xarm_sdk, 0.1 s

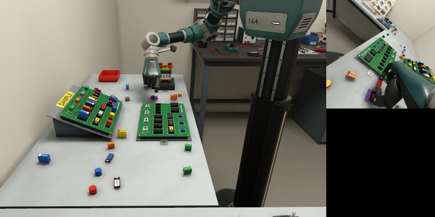R 239 -364 52, -1 0 -100, 59 81 0, 20, tips 17 22 107, 17 69 108, 7 46 63, -10 43 56, -22 42 51. Base. Camera 876 420 456, -59 -68 -44, -76 65 1
arm.set_servo_cartesian([239.0, -364.2, 52.4, -179.7, -0.3, 144.1])
arm.set_gripper_position(174)
arm.move_thumb(16.9, 22.4, 107.2)
arm.move_index(17.1, 68.6, 107.7)
arm.move_middle(6.6, 45.5, 62.7)
arm.move_ring(-10.2, 42.7, 56.1)
arm.move_little(-22.1, 41.9, 50.7)
base.move(0.0, 0.0, 0.0)

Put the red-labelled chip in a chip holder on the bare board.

arm.set_servo_cartesian([260.7, -312.1, 52.6, -180.2, -0.3, 142.6])
arm.set_gripper_position(40)
arm.move_thumb(16.5, 25.0, 105.6)
arm.move_index(18.0, 62.5, 105.6)
arm.move_middle(6.6, 45.1, 63.1)
arm.move_ring(-10.3, 42.9, 56.1)
arm.move_little(-21.5, 41.4, 51.0)
